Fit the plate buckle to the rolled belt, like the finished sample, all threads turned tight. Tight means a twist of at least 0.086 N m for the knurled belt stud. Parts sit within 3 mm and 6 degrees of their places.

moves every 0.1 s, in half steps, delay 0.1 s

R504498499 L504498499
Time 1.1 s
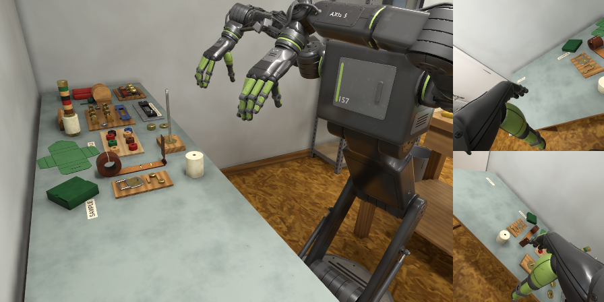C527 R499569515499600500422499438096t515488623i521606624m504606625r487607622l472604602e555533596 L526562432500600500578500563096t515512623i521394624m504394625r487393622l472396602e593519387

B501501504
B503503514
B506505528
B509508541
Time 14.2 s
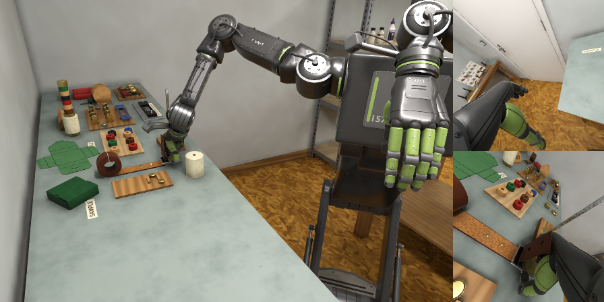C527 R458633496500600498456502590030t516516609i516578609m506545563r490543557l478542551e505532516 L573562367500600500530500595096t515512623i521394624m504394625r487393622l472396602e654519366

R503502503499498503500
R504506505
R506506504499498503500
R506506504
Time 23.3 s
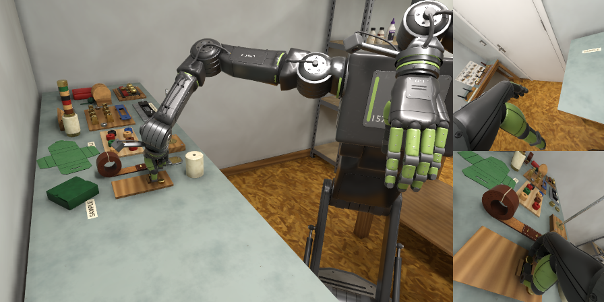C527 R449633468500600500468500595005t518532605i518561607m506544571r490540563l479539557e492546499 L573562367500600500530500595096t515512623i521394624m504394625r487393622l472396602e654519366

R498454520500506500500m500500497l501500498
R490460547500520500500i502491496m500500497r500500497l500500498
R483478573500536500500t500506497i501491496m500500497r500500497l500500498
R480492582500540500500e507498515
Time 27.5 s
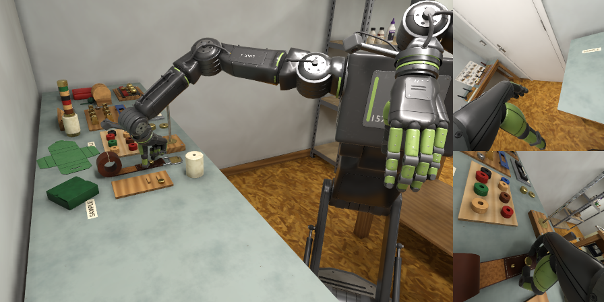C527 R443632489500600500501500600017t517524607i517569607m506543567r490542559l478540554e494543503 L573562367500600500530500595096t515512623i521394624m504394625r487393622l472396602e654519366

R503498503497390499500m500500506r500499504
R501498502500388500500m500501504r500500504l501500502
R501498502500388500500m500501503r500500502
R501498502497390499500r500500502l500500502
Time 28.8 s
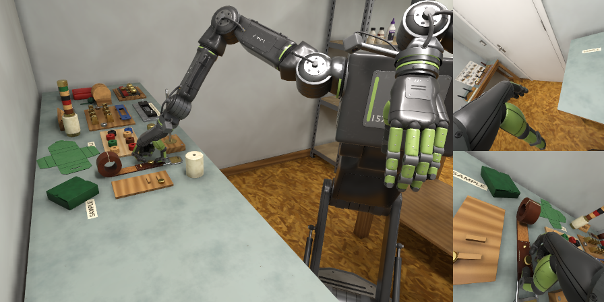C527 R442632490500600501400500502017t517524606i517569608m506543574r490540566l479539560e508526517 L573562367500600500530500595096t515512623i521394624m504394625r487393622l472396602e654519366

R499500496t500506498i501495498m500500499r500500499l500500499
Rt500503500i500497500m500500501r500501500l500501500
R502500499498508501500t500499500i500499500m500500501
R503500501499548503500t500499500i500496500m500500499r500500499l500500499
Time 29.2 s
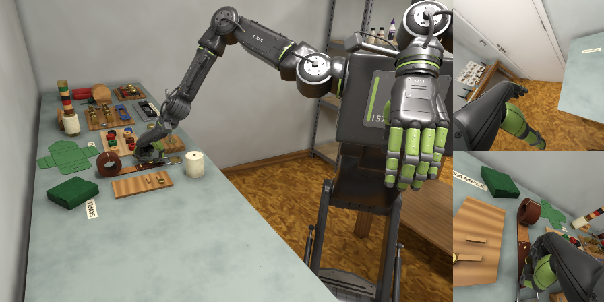C527 R442633490500600500400500504009t517530606i518564607m506543574r490541566l479539559e508527517 L573562367500600500530500595096t515512623i521394624m504394625r487393622l472396602e654519366

R504500501501592502500t501500499i501495499m500500498r500500498
R504498499502612499500t501502499i501495499m500500497l500500498
R504498499502616499500t501504499i501495499r500500498
R506498498502618499500m500500498l500500498
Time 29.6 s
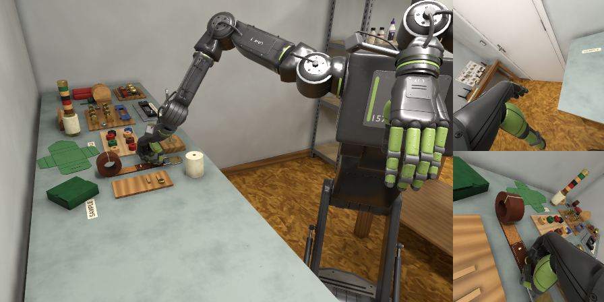C527 R442633490500600500431500572006t517530606i519560607m506543571r490540564l479539558e501534512 L574562367500600500530500595096t515512623i521394624m504394625r487393622l472396602e654519366

R505500496502616499500
R505500496501616502500t500503499
R505500496501616502500i501494498r500501499
R503502497500616500500i501494497
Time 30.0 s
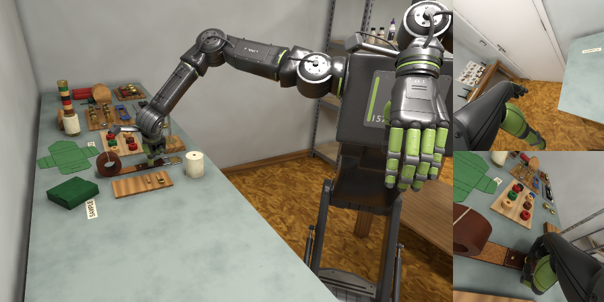C527 R443633489499600500511500599005t518532606i518560608m506543570r490540563l478539556e494545502 L573562367500600500530500595096t515512623i521394624m504394625r487393622l472396602e654519366

R503502497500608500500t500503498m500500499
R505502496500566500500l501501499
R503500497500524500500i501493496r500500499
R504500499
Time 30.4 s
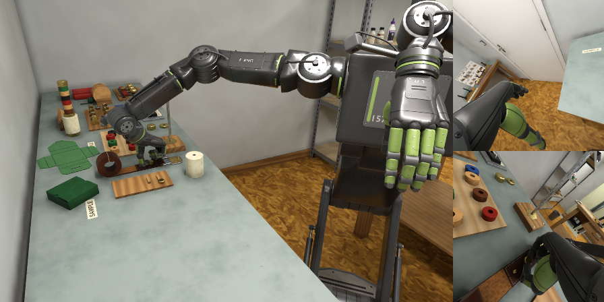C527 R443633489500600500558500581005t518532606i518561608m506543569r490541562l479540556e491552495 L573562367500600500530500595096t515512623i521394624m504394625r487393622l472396602e654519366

hold
Rt500502499i501494497
Rt500501499i500498499
R504498499t500499500i500501500
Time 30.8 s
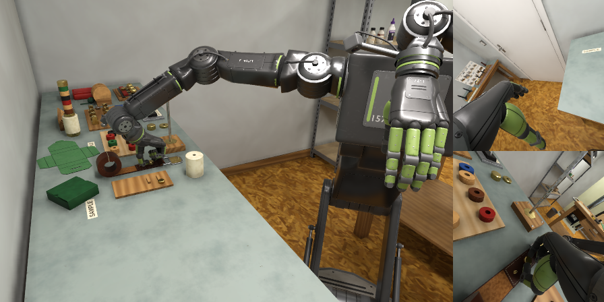C527 R443633489500600500558500581005t519532606i518561608m506543569r490541561l479540555e491552495 L573562367500600500530500595096t515512623i521394624m504394625r487393622l472396602e654519366

R503496501500496500500t500496501i500503500
R503494503500482500500t500495500i500504500
R502494506500444500500t500497500
R502496506499408498500t499499500i499503500m500500502r500500502l500500502e518468543
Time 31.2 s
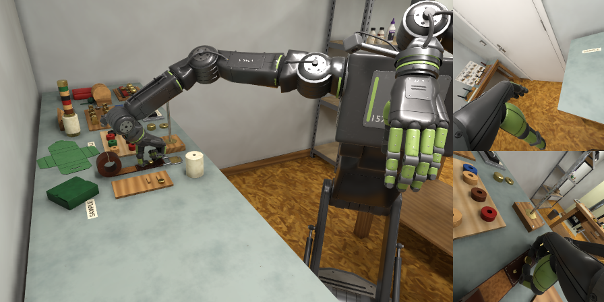C527 R443633489500600500549500587011t519528606i518564608m506543569r490541561l479540555e492549497 L573562367500600500530500595096t515512623i521394624m504394625r487393622l472396602e654519366

R501496504499392498500m500500503
R503496503498390501500m500500504
R501496504498388501500r500500502l500500502
R501498502499388498500
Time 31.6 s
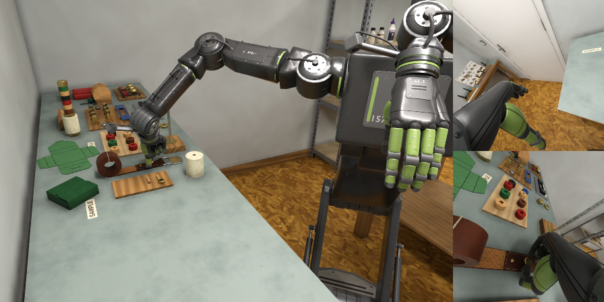C527 R443632490500600500470500595012t518528606i517566608m506543573r490541563l479540557e498538508 L574562367500600500530500595096t515512623i521394624m504394625r487393622l472396602e654519366

R500498500499388498500
R499496498498388501500m500500501r500499501l500499501e539456538
R500496500498388501500
R500496500497396499500
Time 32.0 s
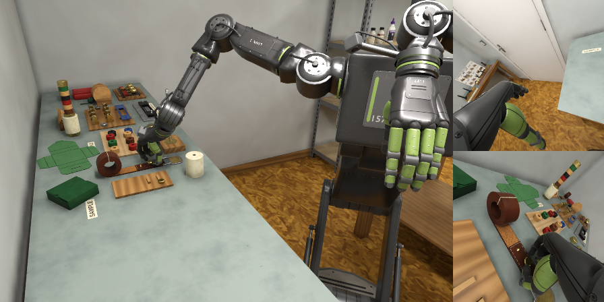C527 R442632489500600501405500530012t518528606i517567608m506543574r491540565l479539559e506528516 L573562367500600500530500595096t515512623i521394624m504394625r487393622l472396602e654519366

R503498501497436499500
R503498501498478501500
hold
R499496498
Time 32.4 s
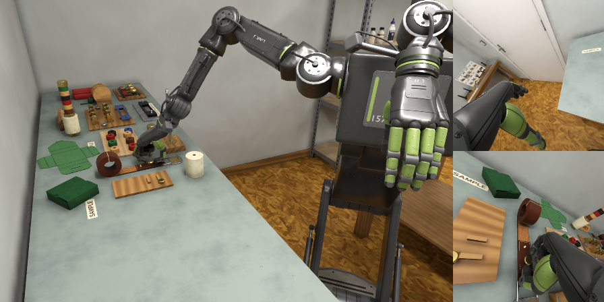C527 R442632490500600500400500501012t518528606i517567608m506543574r491540565l479539559e508526518 L573562367500600500530500595096t515512623i521394624m504394625r487393622l472396602e654519366

Rt500505500i501495500
R500498500
R497502499i501495500
Rt500499500i500498500
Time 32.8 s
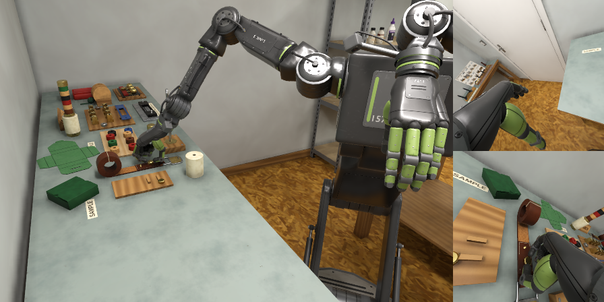C527 R442632489500600500400500501006t518531606i518562608m506543574r491540565l479539559e508527517 L574562367500600500530500595096t515512623i521394624m504394625r487393622l472396602e654519366

R500502500500508500500t500503498i500496497m500500499
R502502499501550502500t501509495i502490494m500500497r499500498l500501498
R502500499501592502500t501507497i501493496r500500497l501500497
R504500499500612500500t501509497i502491496m500500497r500500497l501500497
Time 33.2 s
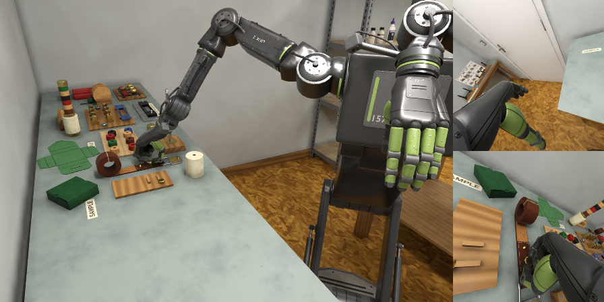C527 R442633489500600500403500526005t517532606i518561607m506543572r490540564l478540558e506530516 L574562367500600500530500595096t515512623i521394624m504394625r487393622l472396602e654519366

R504500499502616499500t501509496i502490495m500500497r500500497l500500498
R504502499502618499500t501510496i502489495r500501498l500501498
R506502498503618501500t501510495m500501498
R506502498503618501500
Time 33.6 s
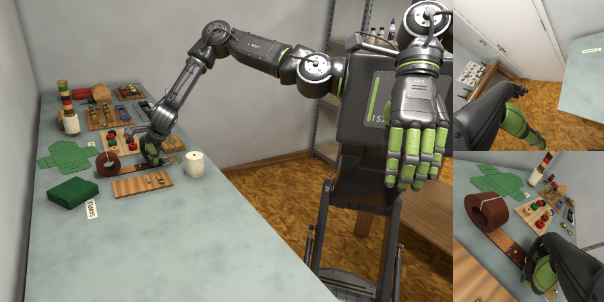C527 R442633489499600500467500594005t518532606i518561608m506543569r490541561l479540555e497540507 L574562367500600500530500595096t515512623i521394624m504394625r487393622l472396602e654519366

R505502496500618500500t501512494i502487493m500501498r499501498l500500499
R505502496500618500500m500500498
R507502496500608500500t501513494i503486493l500500499
R507502496500568500500i503486492m500500498r500501499l500501499
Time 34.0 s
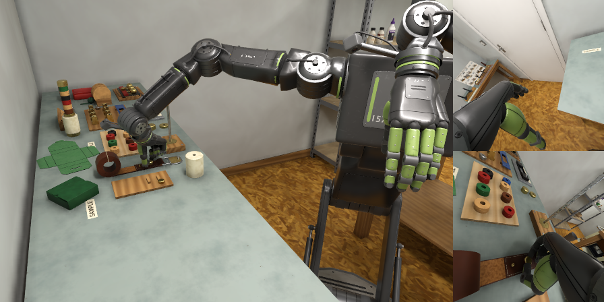C527 R442633489500600500542500591005t518532606i518561608m507544567r490542559l478540554e491551496 L573562367500600500530500595096t515512623i521394624m504394625r487393622l472396602e654519366

R507502496500524500500t501514493i503485492r500501498
hold
Rt501515492i501484491m500500499l501500499
Rt501512494i499487492l500500499
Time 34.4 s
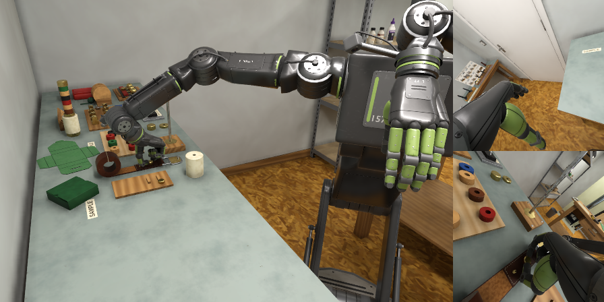C527 R443633488500600500559500581005t518532606i523561608m507544565r490542558l478541553e490552494 L574562367500600500530500595096t515512623i521394624m504394625r487393622l472396602e654519366

R504500499t500504498i499496498
Rt500499500i501501500m500500501l500500501
R501498502500496500500t500496501i500503500r500500501
R501496504500482500500t500495501i501504500
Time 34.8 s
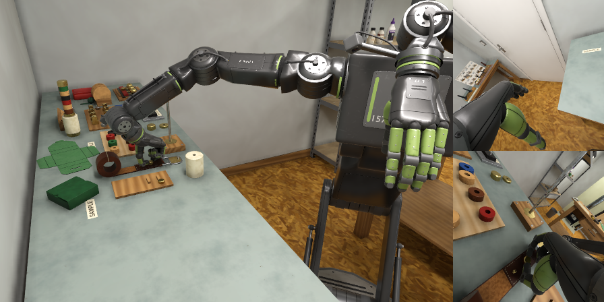C527 R443633488500600500558500581006t518532606i521562608m507544565r490542557l478541553e490552494 L573562367500600500530500595096t515512623i521394624m504394625r487393622l472396602e654519366

R500494506500446500500t500497500
R502494506500408500500i499503500m500499503r500500502l500500502
R501496504498390501500i497501500m500499505r500499504e525456553
R501496504497388499500t499500500m500500506r500499504l501498503
